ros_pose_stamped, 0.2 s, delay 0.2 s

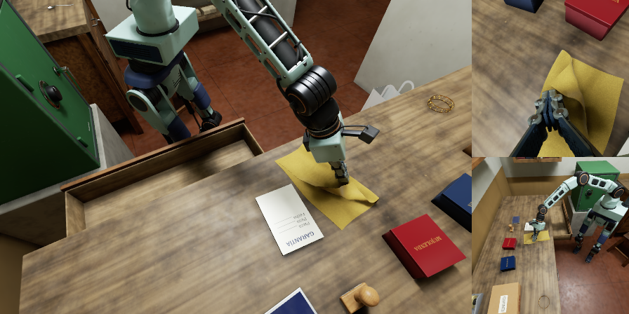R 720 -323 905, 49 3 -87, 7 -100 1, 0. Camera 575 -680 1418, -22 52 -82, 94 33 -4
pose: {position: {x: 0.7201, y: -0.3234, z: 0.9047}, orientation: {x: -0.967, y: -0.035, z: -0.253, w: 0.006}}
gripper: {position: 0.0000}

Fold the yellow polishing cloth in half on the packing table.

pose: {position: {x: 0.7199, y: -0.3297, z: 0.9037}, orientation: {x: -0.969, y: -0.035, z: -0.245, w: 0.005}}
gripper: {position: 0.0150}
